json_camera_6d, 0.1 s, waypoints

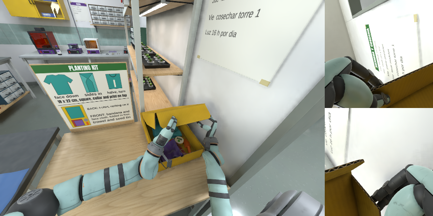R 205 40 573, -54 -70 46, 82 -56 12, 30, tips 4 4 104, 16 48 107, 2 45 104. L 46 54 462, 39 -61 69, -27 65 71, 0, tips 13 -37 103, 16 -47 104, 5 -48 103. Base. Head -27 30. Camera 1402, 5 -81 -58
{"right": {"position": [0.205, 0.040, 0.573], "rotation": [-0.169, -0.446, -0.879, 0.823, -0.555, 0.124], "gripper": 0.030, "thumb": [0.004, 0.004, 0.104], "index": [0.016, 0.048, 0.107], "middle": [0.002, 0.045, 0.104]}, "left": {"position": [0.046, 0.054, 0.462], "rotation": [0.882, 0.464, -0.087, -0.270, 0.646, 0.714], "gripper": 0.000, "thumb": [0.013, -0.037, 0.103], "index": [0.016, -0.047, 0.104], "middle": [0.005, -0.048, 0.103]}, "base": [0.000, 0.000, 0.000], "head": [-0.469, 0.525]}

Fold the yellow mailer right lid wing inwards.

{"right": {"position": [0.206, 0.049, 0.575], "rotation": [-0.168, -0.446, -0.879, 0.822, -0.556, 0.125], "gripper": 0.030, "thumb": [0.004, 0.003, 0.104], "index": [0.016, 0.051, 0.107], "middle": [0.003, 0.047, 0.105]}, "left": {"position": [0.048, 0.064, 0.462], "rotation": [0.881, 0.465, -0.083, -0.270, 0.641, 0.719], "gripper": 0.000, "thumb": [0.017, -0.064, 0.088], "index": [0.017, -0.027, 0.095], "middle": [0.004, -0.041, 0.100]}, "base": [0.000, 0.000, 0.001], "head": [-0.459, 0.532]}
